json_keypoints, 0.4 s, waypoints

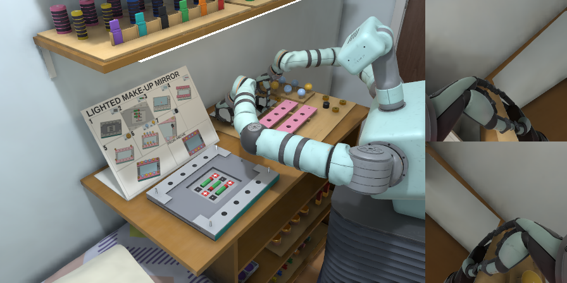R 636 -348 31, 2 4 -100, 97 -26 1, 34, tips 13 6 104, 19 73 105, 4 32 88. L 685 -88 31, 1 -5 -100, -99 11 -2, 35, tips 13 -5 105, 19 -73 104, 4 -31 89. Base. Camera 130 989 754, 41 -72 -56, -88 -47 -5
{"right": {"points": [633.6, -353.3, 151.0, 609.9, -341.4, 30.9, 662.0, -355.5, 31.3], "thumb": [13.1, 5.7, 103.8], "index": [19.2, 72.8, 105.2], "middle": [4.4, 31.7, 88.4]}, "left": {"points": [683.3, -82.1, 150.9, 657.9, -85.1, 30.5, 712.1, -90.9, 31.5], "thumb": [13.1, -4.9, 105.0], "index": [19.2, -72.7, 104.5], "middle": [4.2, -31.5, 88.6]}, "base": [0.0, 0.0, 0.000]}

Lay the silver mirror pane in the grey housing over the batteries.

{"right": {"points": [633.0, -349.2, 166.6, 609.4, -336.6, 46.6, 661.3, -350.3, 46.9], "thumb": [23.7, 5.3, 103.8], "index": [22.9, 71.5, 105.2], "middle": [4.6, 31.4, 88.5]}, "left": {"points": [680.8, -86.2, 167.3, 654.8, -89.8, 46.9, 710.1, -96.1, 48.0], "thumb": [24.1, -3.7, 104.9], "index": [22.5, -73.3, 104.4], "middle": [4.9, -31.1, 88.4]}, "base": [0.0, -0.1, -0.001]}
